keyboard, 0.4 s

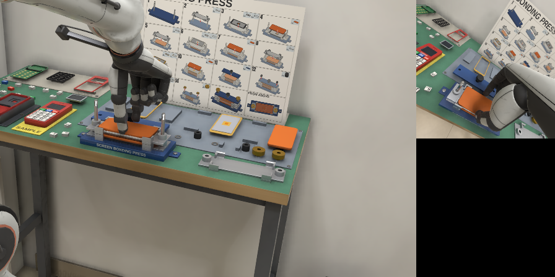R -134 461 1038, -3 100 1, 30 0 95, 26, tips 21 34 176, 21 100 178, 9 62 99, -14 57 92, -31 56 80. Base. Camera 523, 4 43 90, 100 -9 0

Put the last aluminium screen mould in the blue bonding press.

> r3 z3 index 0 -1 0 middle 0 -1 6 little 0 -1 4
